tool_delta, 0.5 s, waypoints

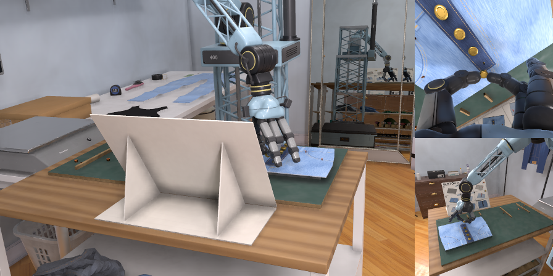R 147 455 1299, 6 99 -13, 44 -14 -89, 11, tips 0 -19 158, 30 98 176, 0 16 160, -30 98 176. Base. Camera 520, -2 29 96, 100 7 0

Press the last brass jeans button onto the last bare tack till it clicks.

R503503506499500500489t500506497i500500500m500491495r500500500 B500500500
